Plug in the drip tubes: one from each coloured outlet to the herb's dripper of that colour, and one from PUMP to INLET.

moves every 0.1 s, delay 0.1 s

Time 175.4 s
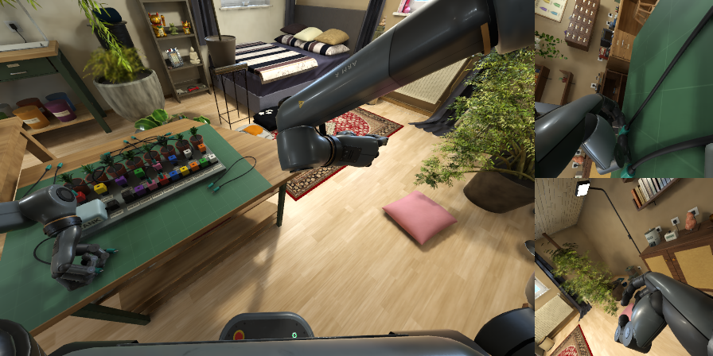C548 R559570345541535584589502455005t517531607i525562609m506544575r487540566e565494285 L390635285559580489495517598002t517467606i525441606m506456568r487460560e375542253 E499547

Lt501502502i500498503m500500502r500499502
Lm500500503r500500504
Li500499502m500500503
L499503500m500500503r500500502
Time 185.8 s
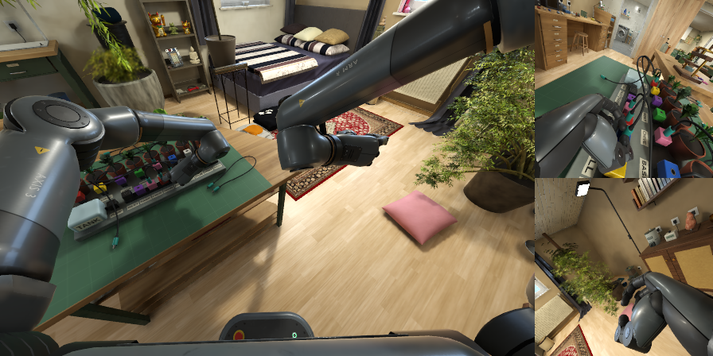C548 R559569345541535584589502455005t517531607i525562609m506544575r487540566e565494285 L414622364432558544542482589000t519466609i525444608m506455563r486457556e422543307 E499547

hold
Lt504471479i498523481
hold
L499501500t503481489i499516490
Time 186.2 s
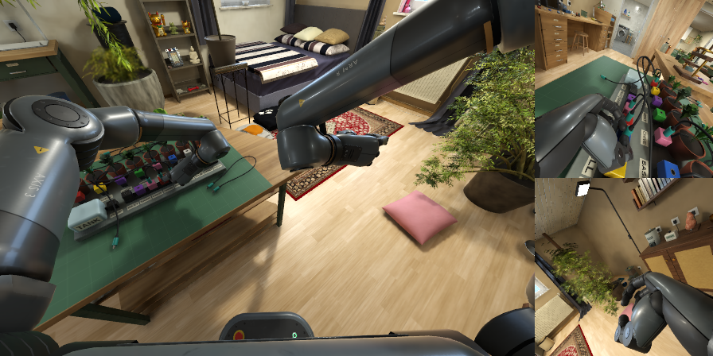C548 R559569345541535584589502455005t517531607i525562609m506544575r487540566e566494285 L414622364432558544542482589000t518466609i525444608m506455563r486457556e422543307 E499547

L498502500t501497499i500503499
Lt501501500i500499500
Lt501502500i500498500
L498502501499500500500t500503500i500497500
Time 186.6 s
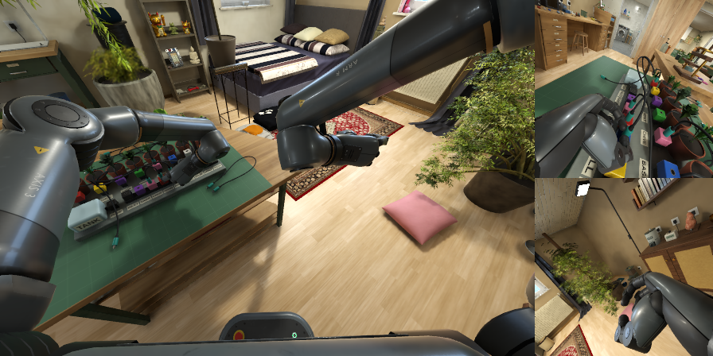C548 R559569345541535584589502455005t517531607i525562609m506544575r487540566e565494285 L414622364432558544542482589002t519467608i525443608m506455563r486457556e422543307 E499547

L498502500t500503500i500497500
Lt499505500i500495500m500501503r500501503
Lm500500506r500502506
Lt498503500m500499507r500502507
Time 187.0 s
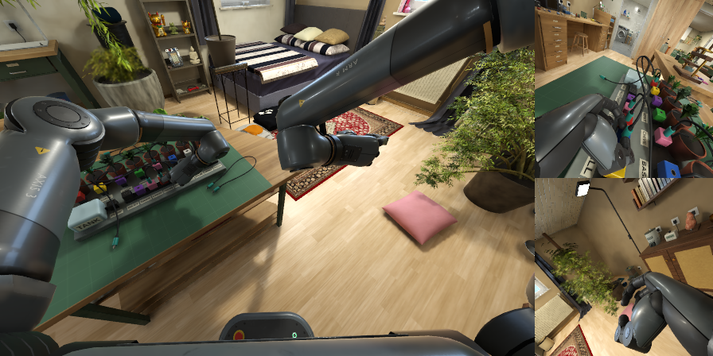C548 R559569345541535584589502455005t517531607i525562609m506544575r487540566e566494285 L413623363432559544542483589008t519471608i525438609m506456566r487458559e422544307 E499547

Lm500500506r500501506
Lm500500505r500501505
Lt498501500m500501504
L500500501
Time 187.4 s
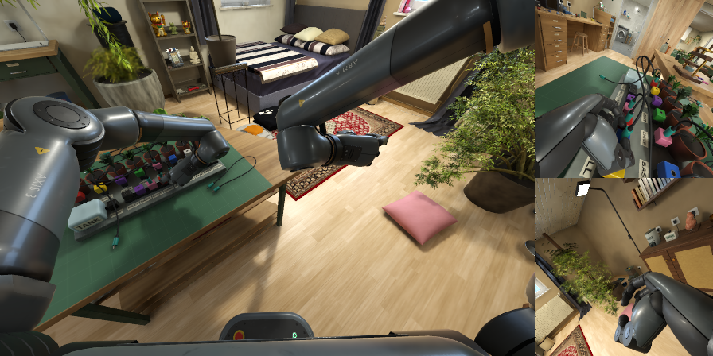C548 R559569345541535584589502455005t517531607i525562609m506544575r487540566e566494285 L413623363432559544542483589009t518472607i525437609m506456574r487460566e422543307 E499547

L500499501t498500500
hold
L500499500t498500501
hold
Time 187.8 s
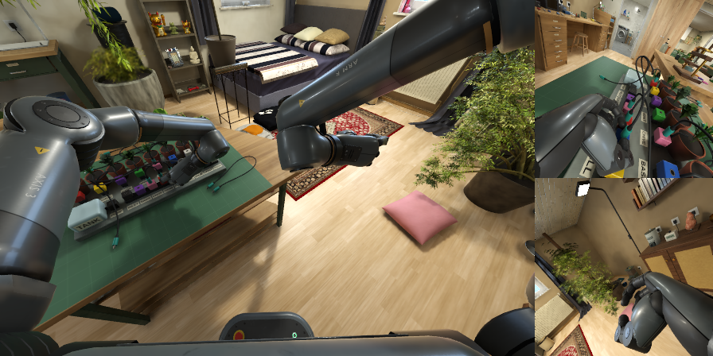C548 R559569345541535584589502455005t517531607i525562609m506544575r487540566e566494285 L413622364432559544542483589008t517471607i525437609m506456575r487460566e422543307 E499547

L500499500
hold
Lt501500500
Lt501500500
L500499500501500499500
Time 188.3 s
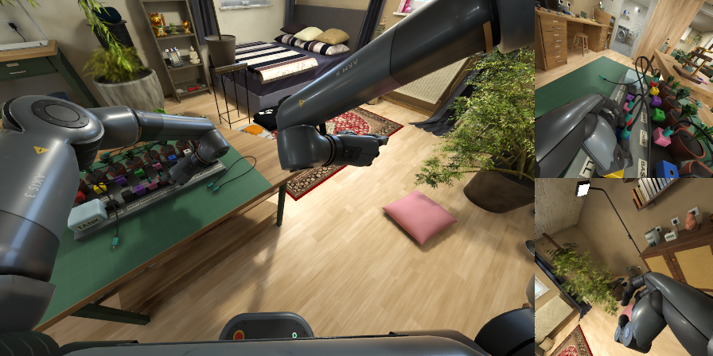C548 R559569345541535584589502455005t517531607i525562609m506544575r487540566e566494285 L413622364432559544542483589008t516471608i525437609m506456575r487460566e422543307 E499547

L500497500503499498500t501499500
L500496500505498497500
L499495501506498497500
L499496501505498497500
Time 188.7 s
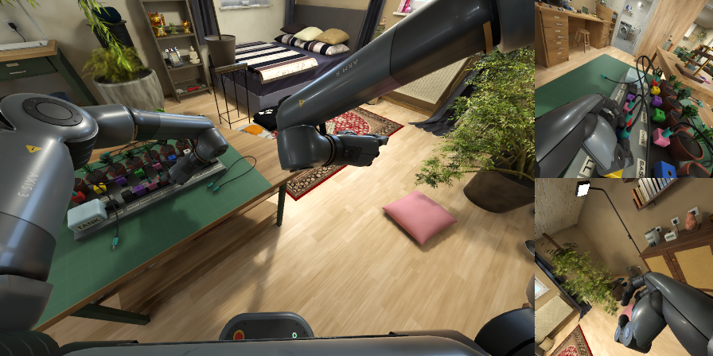C548 R559569345541535584589502455005t517531607i525562609m506544575r487540566e566494285 L413621364433559545540477589007t517471608i525437609m506456575r487460566e419541305 E499547

hold
L500499500
hold
hold
Lt500499500i500501501
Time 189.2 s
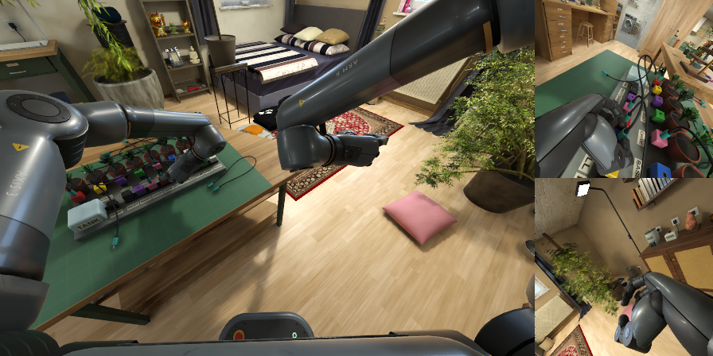C548 R559570345541535584589502455005t517531607i525562609m506544575r487540566e566494285 L413620364433558546538473589007t517470608i525437609m506456575r487460566e419541305 E499547

Lt500496500i500505501
Li500505500
Lt500496500i500506500
Lt500502500i500506500
Lt500500499i500502499
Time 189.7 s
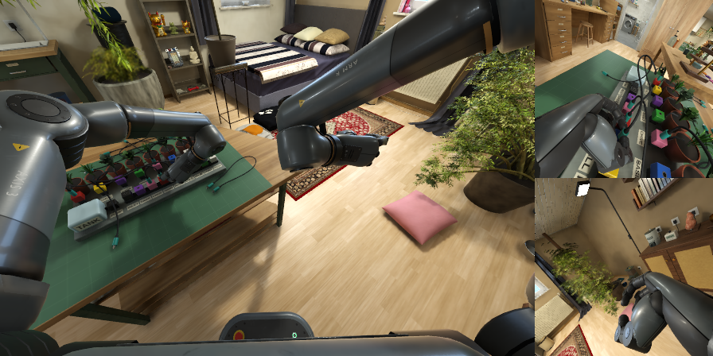C548 R559570345541535584589502455005t517531607i525562609m506544575r487540566e566494285 L413620364433558546538473589002t517468608i525443610m506456575r487460566e419541305 E499547

Lt501493496i499507495m500500498r500500498
Lt502486493i499511492m500500497r500500497
Lt503484492i499513491m500500497r500500497
Lm500500497r500500497
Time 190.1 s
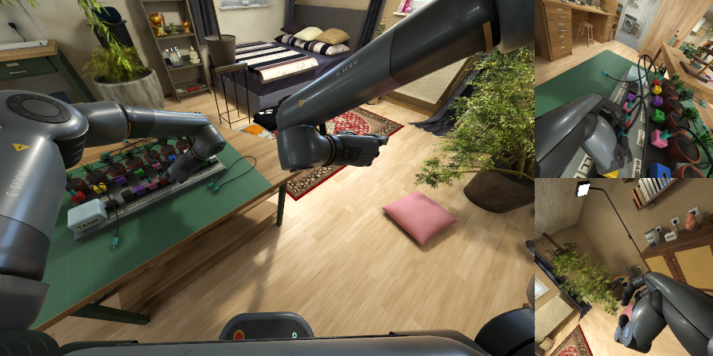C548 R559570345541535584589502455005t517531607i525562609m506544575r487540566e566494285 L413620364433558546538473589000t517466606i525444609m506456572r487460564e419541305 E499547

Lt503485493i499515490m500500497r500500497
Lm500500497r500500497
Lm500500497r500500497
hold
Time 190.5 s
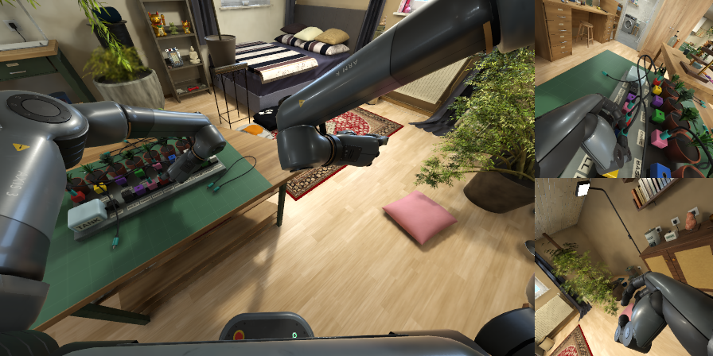C548 R559570345541535584589502455005t517531607i525562609m506544575r487540566e566494285 L413620364433558546538473589000t516465606i525444609m506456568r487460560e419541305 E499547

Lm500500497r500499498
L501500500501500502500
L500500500503500507500
L500501500504500511500m500499498r500499499
L499501501504500513500
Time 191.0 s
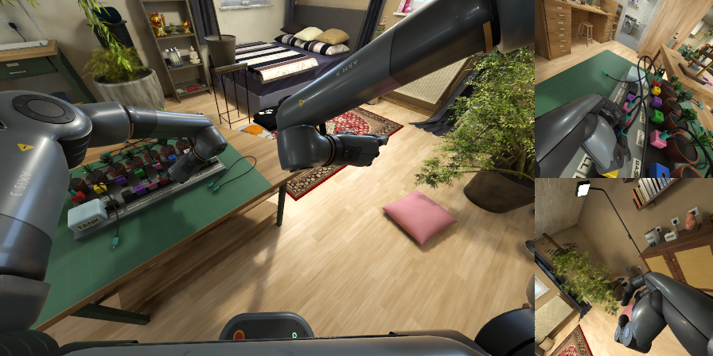C548 R559569345541535584589502455005t517531607i525562609m506544575r487540566e566494285 L413620364430552548540473588000t516465606i525444609m506456565r487459558e422542306 E499547

L499501501503500511500
L499501500502500506500t504486494i499515490r500499499
hold
hold
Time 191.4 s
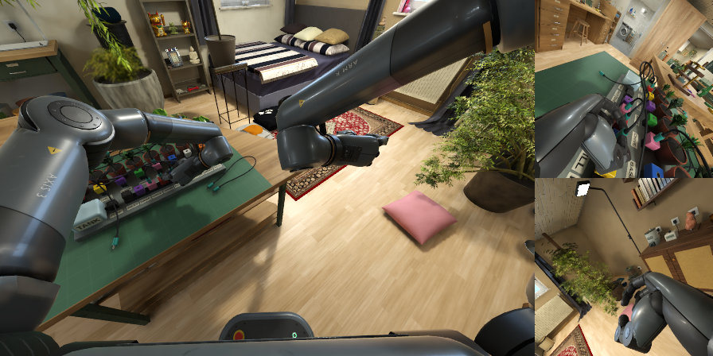C548 R559570345541535584589502455005t517531607i525562609m506544575r487540566e565494285 L413620365424541550543475587000t516465606i525445608m506455564r486458557e425544308 E499547

L499500500t505483492i499517488
Lt506475486i498523481
Lt506474485i498524480
L499501500t507474484i498525479
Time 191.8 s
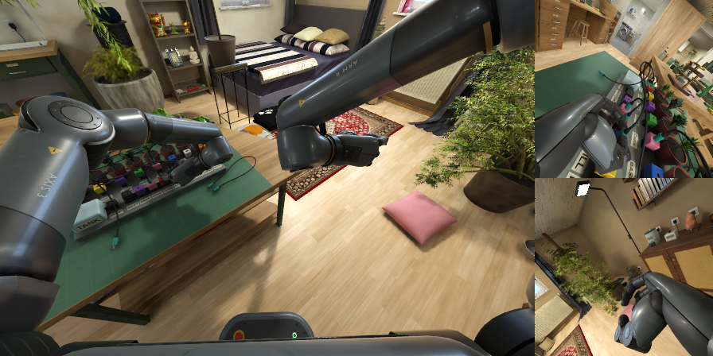C548 R559570345541535584589502455005t517531607i525562609m506544575r487540566e566494285 L413620365424541550543475587000t515465606i525445608m506455564r486457557e425544308 E499547

L499504499t508474485
L499507498
L500511497
L500514497
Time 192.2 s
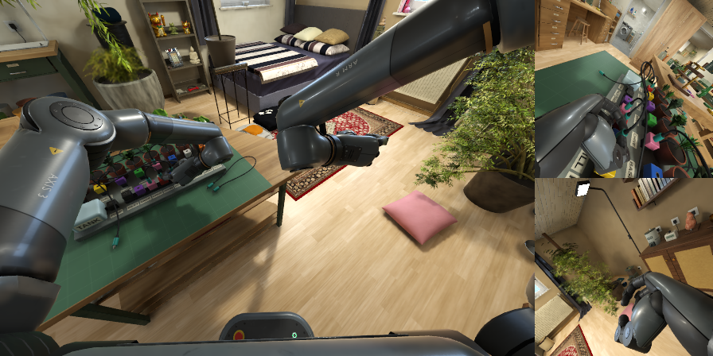C548 R559570345541535584589502455005t517531607i525562609m506544575r487540566e565494285 L413620365423541550543474587000t515465606i525446608m506455564r486457557e425545308 E499547

L500515497
L500515497t506473484
L500515497
hold
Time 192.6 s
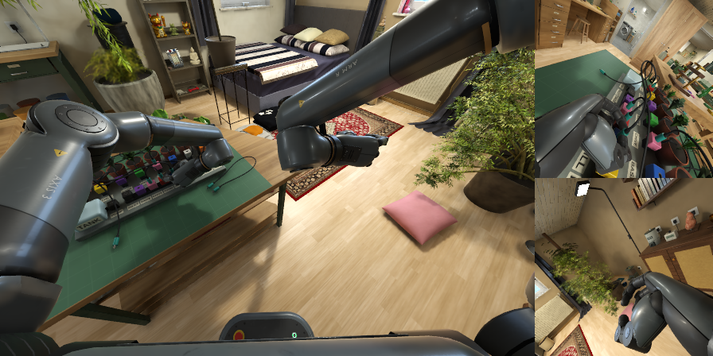C548 R559570345541535584589502455005t517531607i525562609m506544575r487540566e565494286 L412621365423540550543474586000t517465606i525446609m506455564r486457557e425546309 E499547

hold
L500508498499501500500t503485493i499514491
L500502499500500500500t500499500i500501500
L500501500t500501500i500499500
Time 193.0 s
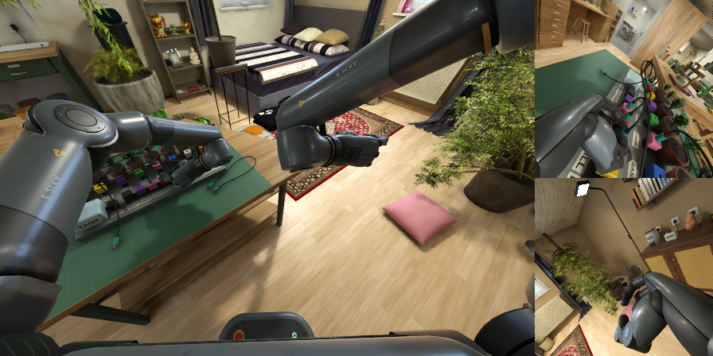C548 R559570345541535584589502455005t517531607i525562609m506544575r487540566e565494286 L412621365424540551543474586000t516466606i525446609m506455564r486457557e425545308 E499547

L500501500t500501500i500498500
L501500499t500502499i500498499
L503499498t500502500
L507496496t500503500i500498500
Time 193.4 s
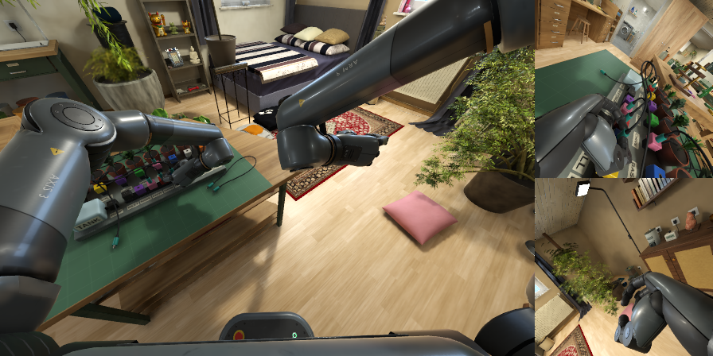C548 R559569345541535584589502455005t517531607i525562609m506544575r487540566e566493285 L413621364423540550543474586003t516469606i525443609m506455564r486457557e425544308 E499547

L510493494t501501500i501496500m500501502r500501502
L513486491t501500500m500500506r500501505
L514482491t501498501m500501507r500502506
L510488494m500501507r500502506
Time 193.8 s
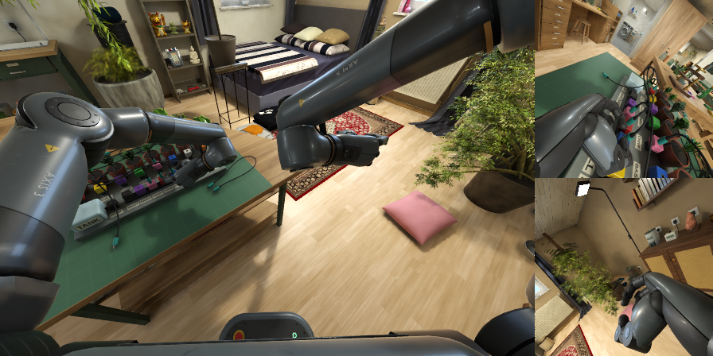C548 R559569345541535584589502455005t517531607i525562609m506544575r487540566e566494285 L418616361423540550543474586006t517470606i525439609m506456568r487459560e425540307 E499547

L503496498500500500500t500499501m500500505r500501505
L500500499
Lm500500502
L500498499500501500500m500500501r500500501
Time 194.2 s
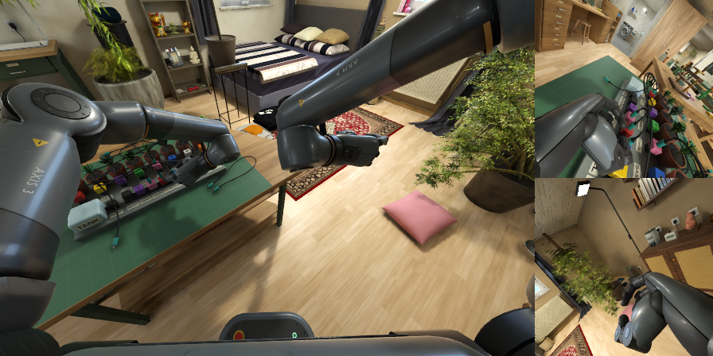C548 R559569345541535584589502455005t517531607i525562609m506544575r487540566e566494285 L420614360424540550543474586005t517469608i525439609m506456574r487460566e425539307 E499547

L503488497500504500500
L506476494500507500500
L509463490500511500500
L510455487500514500500
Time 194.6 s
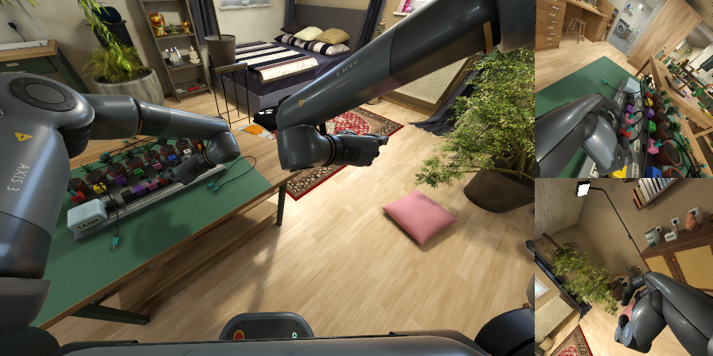C548 R559570345541535584589502455005t517531607i525562609m506544575r487540566e566494285 L422607358428540556550474583005t517469608i525439609m506456575r487460566e422530303 E499547

L511452486500514500500
L511452486500514500500
L512453487500515501500
L512453487500515501500
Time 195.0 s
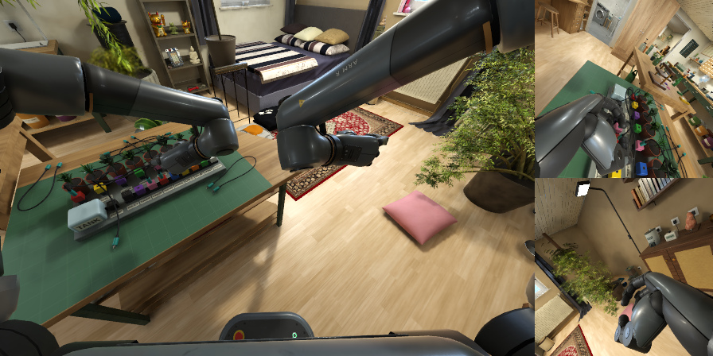C548 R559570345541535584589502455005t517531607i525562609m506544575r487540566e566494285 L427586353443540571567473569005t517469608i525439609m506456575r487460566e415515293 E499547

L512452486500516500500e486471468
L512452485500516500500
L512453485500516500500
L512455486500516500500
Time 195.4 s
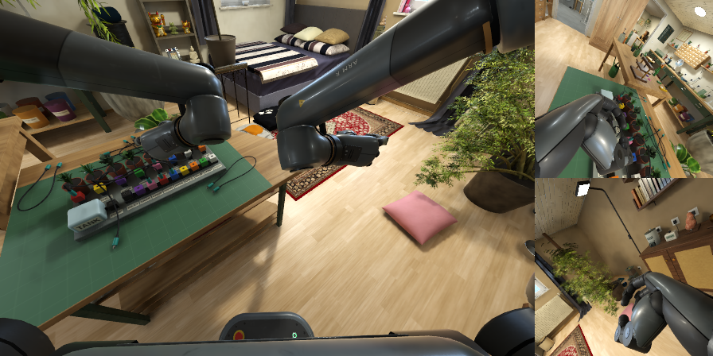C548 R559570345541535584589502455005t517531607i525562609m506544575r487540566e566494285 L433565347462540583582474550005t517469608i525439609m506456575r487460566e407504278 E499547

L510462488501514501500
L507470491501510501500
L504484495500506500500
L502495499
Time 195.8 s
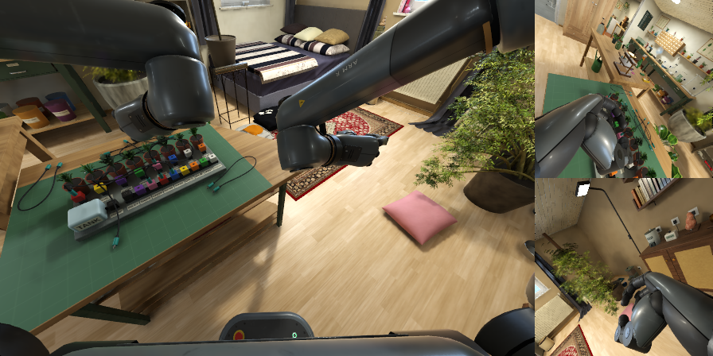C548 R559569345541535584589502455005t517531607i525562609m506544575r487540566e566494285 L437550342478540589590474534005t517469608i525439609m506456575r487460566e401502268 E499547

hold
hold
hold
B500500503
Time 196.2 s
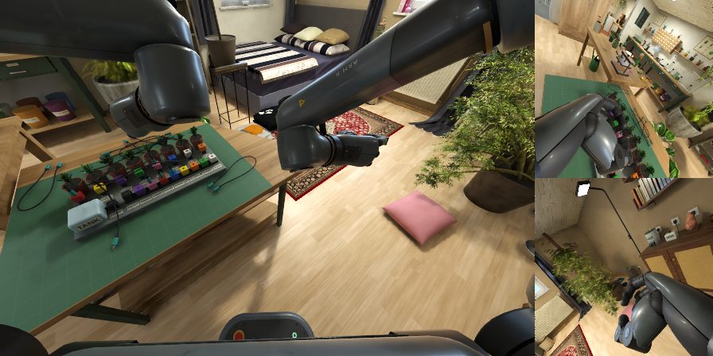C548 R559570345541535584589502455005t517531607i525562609m506544575r487540566e566494285 L437550342479540589591473533005t517469608i525439609m506456575r487460566e401502268 E499547

B500500509
B500500518
B500500526
L498500499 B500500532
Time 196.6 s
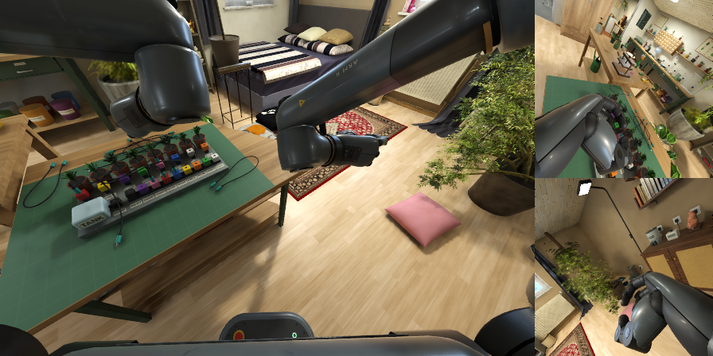C548 R559570345541535584589502455005t517531607i525562609m506544575r487540566e565494286 L437550342479540589591474533005t517469608i525439609m506456575r487460566e400502266 E499547

R498500500 B500500537
R499500500 B500500543
L500500500 B500500549
B500500554
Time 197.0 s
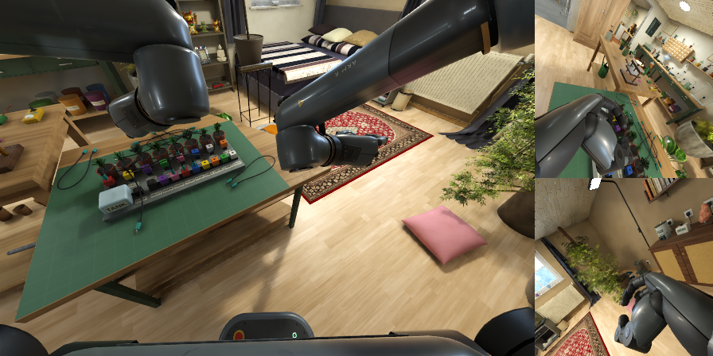C548 R559570345541535584589502455005t517531607i525562609m506544575r487540566e564494286 L437550342479540589591474533005t517469608i525439609m506456575r487460566e399502265 E499547

L499500500500499500500 B500500560
R499499500 B500500565
B500500569
B500500572
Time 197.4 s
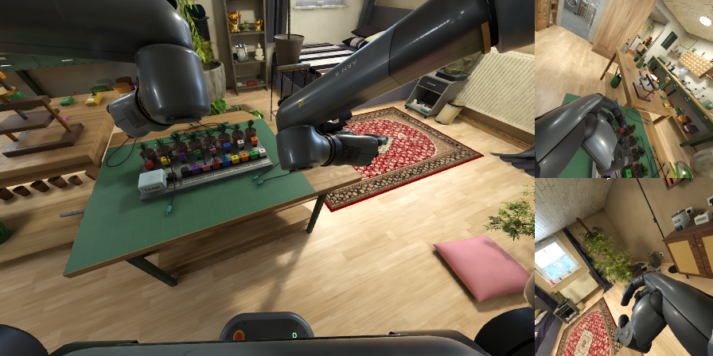C548 R559569345541535584589502455005t517531607i525562609m506544575r487540566e563494287 L437550342478540589590474534005t517469608i525439609m506456575r487460566e399502265 E499547

L500500499 B500500576
B500500580
B500500582
R499500500 L499500499 B500500583
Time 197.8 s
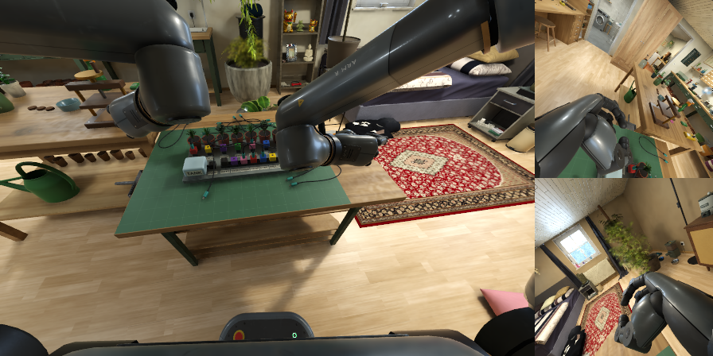C548 R559569345541535584589502455005t517531607i525562609m506544575r487540566e563494287 L437550342478540589590474534005t517469608i525439609m506456575r487460566e399502264 E499547

B500500584
B500500586
B500500585
B500500584
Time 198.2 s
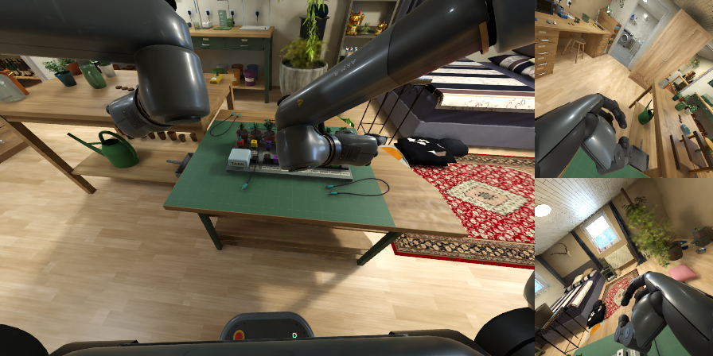C548 R558570345541535584589502455005t517531607i525562609m506544575r487540566e563494287 L437550342478540589590474534005t517469608i525439609m506456575r487460566e399502264 E499547

B500500583
B500500582
B500500579
B500500576
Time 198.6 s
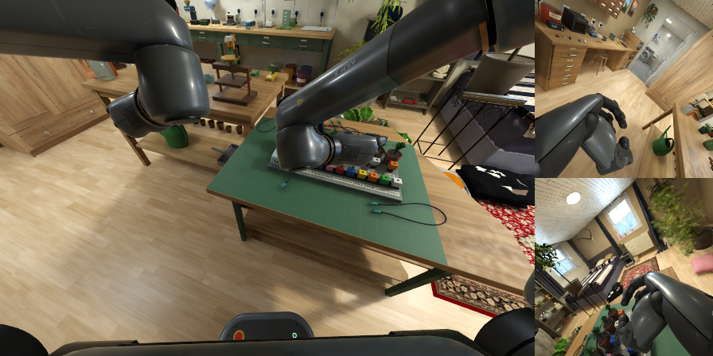C548 R558570345541535584589502455005t517531607i525562609m506544575r487540566e563494287 L437550342478540589590474534005t517469608i525439609m506456575r487460566e399502265 E499547

B500500573
B500500568
R501500499 B500500564
L501499500 B500500560
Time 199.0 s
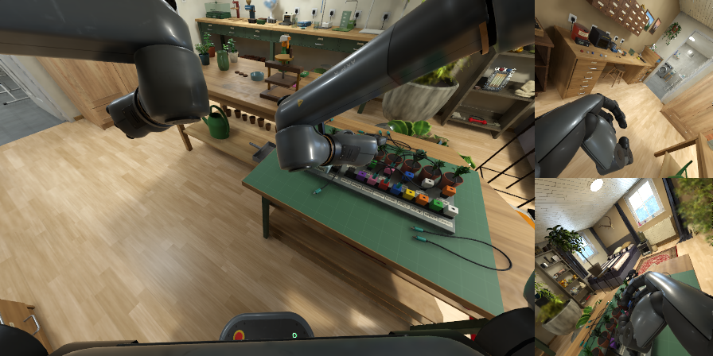C548 R558570345541535584589502455005t517531607i525562609m506544575r487540566e564494287 L437550342478540589590473534005t517469608i525439609m506456575r487460566e399502265 E499547

B500500554
B500500548
B500500542
L501500500 B500500537
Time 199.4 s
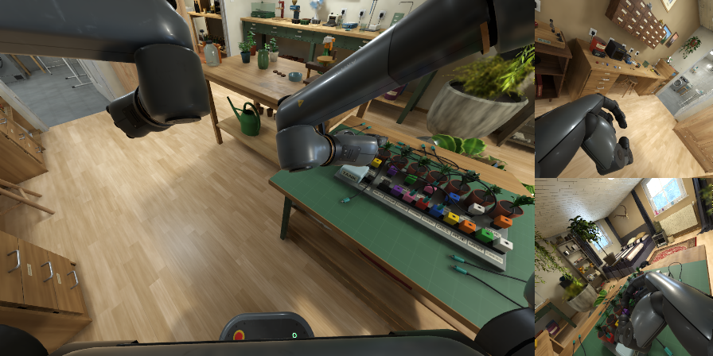C548 R559570345541535584589502455005t517531607i525562609m506544575r487540566e564494286 L437550342478540589590473534005t517469608i525439609m506456575r487460566e400502266 E499547

R501500500 B500500530
B500500523
L501500500 B500500516
R502500499 L502500501 B500500510
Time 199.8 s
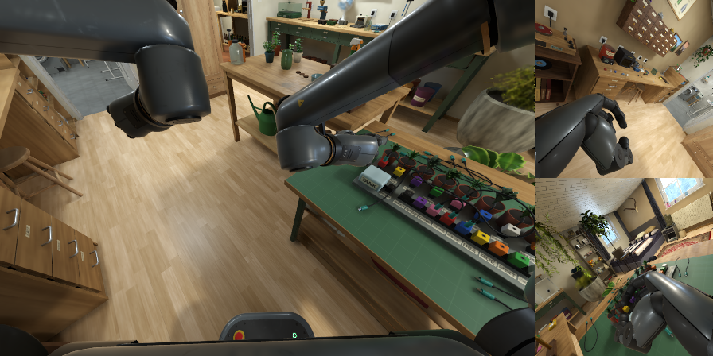C548 R559570345541535584589502455005t517531607i525562609m506544575r487540566e565494285 L437550342478540589590473534005t517469608i525439609m506456575r487460566e401502267 E499547

hold
hold
hold
L500500499500501500500
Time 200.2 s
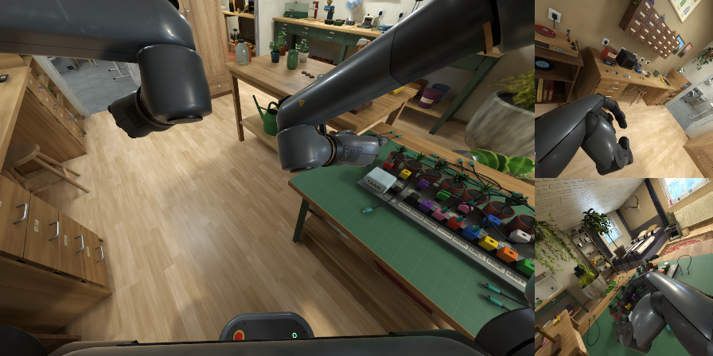C548 R559570345541535584589502455005t517531607i525562609m506544575r487540566e566494285 L437550342478540589590474534005t517469608i525439609m506456575r487460566e401502268 E499547

hold
hold
hold
R501501500499501500500
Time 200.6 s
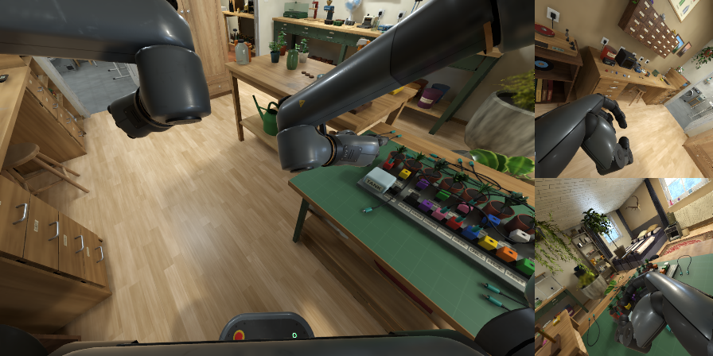C548 R559570345541535584589502455005t517531607i525562609m506544575r487540566e566494285 L438550342479540589591474533005t517469608i525439609m506456575r487460566e401502268 E499547

R502506500497503502500
R504513499492506504500
R507520498487510507500e515515512
R509527497482514510500e521521516
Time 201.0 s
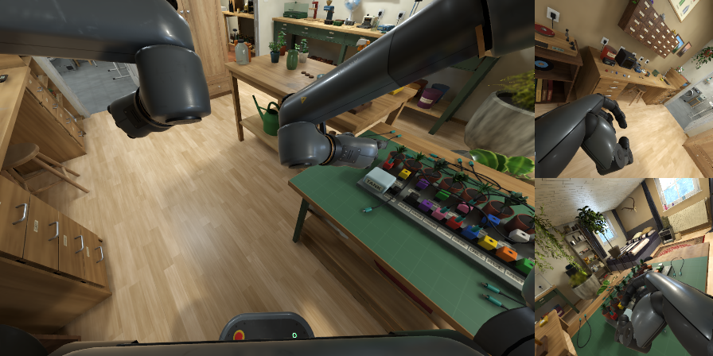C548 R561575344546546575585502447005t517531607i525562609m506544575r487540566e569497288 L438550342479540589591473533005t517469608i525439609m506456575r487460566e401502268 E499547

R511534495477517513500e524526517
R512538492473519516500e527531516
R512539490471521520500e530535514
R512539489470522524500e533539511
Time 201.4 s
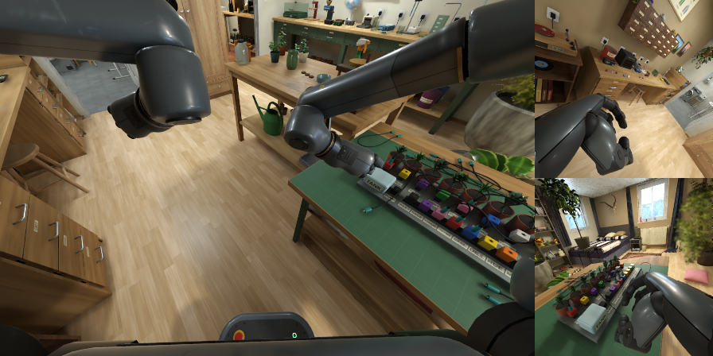C548 R566592339547580537567495426005t517531607i525562609m506544575r487540566e580510295 L438550342479540589591473533005t517469608i525439609m506456575r487460566e401502268 E499547

R513538489470523527500e535541507
R515534490472523530500e534541502
R517530493476523532500e534540496
R519525495481522532500e532538492
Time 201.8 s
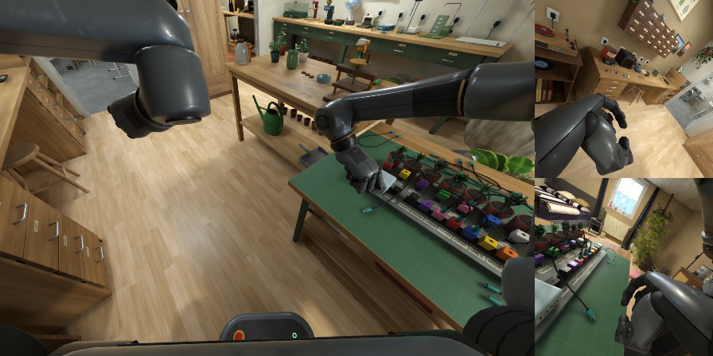C548 R571608333510599487542484411005t517531607i525562609m506544575r487540566e595528296 L438550342479540589591474533005t517469608i525439609m506456575r487460566e401502268 E499547

R522520497486522531500e529533489
R525515499490520528500e525529487
R526512500494518524500e521524486
R524509500497516519500e518519485
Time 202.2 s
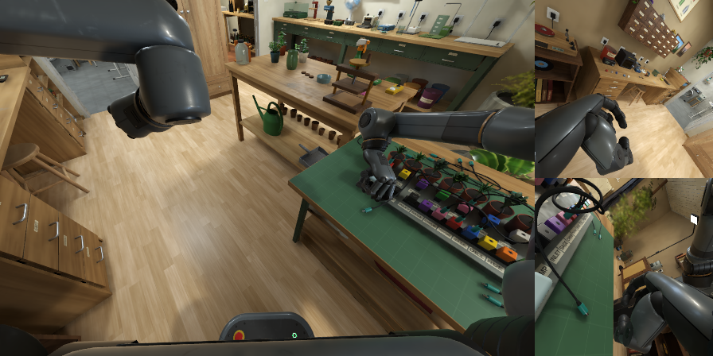C548 R580615332463590476520482404005t517531607i525562609m506544575r487540566e606541291 L437550342479540589591474533005t517469608i525439609m506456575r487460566e401502268 E499547

R520506500499513514500
R515503500500509509500
R508501500501504505500
hold
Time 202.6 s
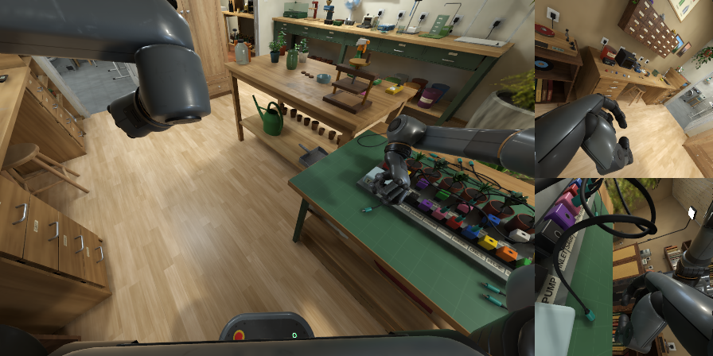C548 R586617332446582482509484402005t517531607i525562609m506544575r487540566e610545287 L437550342479540589591474533005t517469608i525439609m506456575r487460566e401502268 E499547

hold
hold
hold
Rt500497500i500503500
hold
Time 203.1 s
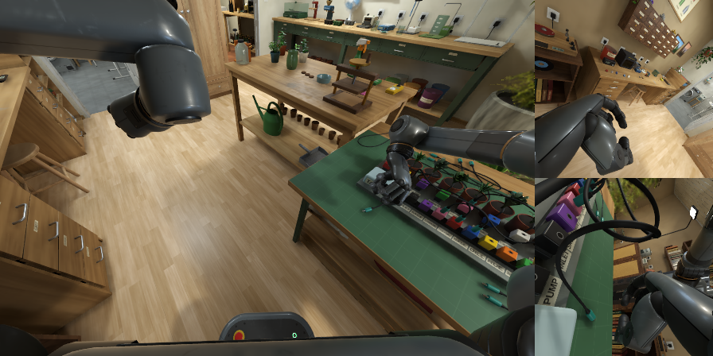C548 R586617332446582482509485402006t517531607i525563609m506544575r487540566e610545287 L437550342479540589591474533005t517469608i525439609m506456575r487460566e401502268 E499547

hold
hold
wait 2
R501505500499506500500
R501510501499512500500
